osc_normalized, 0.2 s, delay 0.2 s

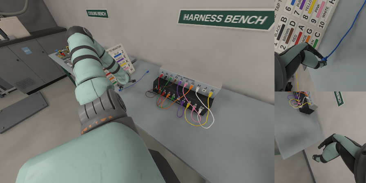R 420 -352 353, 17 -18 -97, 72 70 0, 15, tips 13 20 104, 13 59 105, 5 36 62. L 170 631 47, -17 0 -99, 7 -100 -1, 2, tips 13 -28 105, 13 -48 106, 5 -37 56. Base. Head 62 44. Camera 68 73 576, 28 63 -72, 88 -47 -6

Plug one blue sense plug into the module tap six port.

[0.000, 0.000, 0.000, 0.000, 0.000, 0.000, 0.62, 0.000, 0.000, 0.000, 0.000, 0.000, 0.000, 0.000, 0.000, 0.000, -0.080, -0.129, -0.004, 0.000, -0.007, -0.375, 1.00, 0.006, -0.017, -0.007, 0.007, 0.014, -0.009, 0.000, -0.004, -0.010, 0.000, 0.000, 0.000, 0.000, 0.000]
